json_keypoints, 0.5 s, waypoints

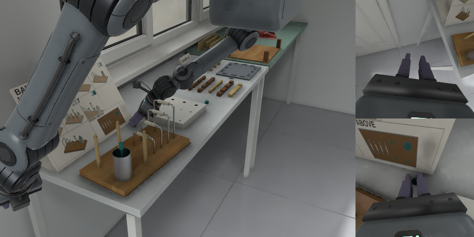R 485 -78 820, 61 25 -76, 39 -92 0, 17. L 341 575 977, 58 -27 -77, -42 -91 0, 25. Base. Camera -256 928 1483, 42 -78 -46, -88 -47 0
{"right": {"points": [412.7, -108.1, 910.5, 478.2, -61.1, 819.7, 492.4, -95.0, 819.9]}, "left": {"points": [270.5, 607.2, 1069.4, 331.1, 554.6, 977.4, 350.0, 595.4, 977.5]}, "base": [0.0, 0.0, 0.000]}

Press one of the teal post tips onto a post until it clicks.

{"right": {"points": [406.7, -93.4, 1000.8, 471.5, -47.5, 910.2, 481.0, -65.3, 910.3]}, "left": {"points": [270.7, 607.3, 1069.6, 331.2, 554.4, 977.7, 350.3, 595.8, 977.7]}, "base": [-0.1, -0.4, 0.000]}
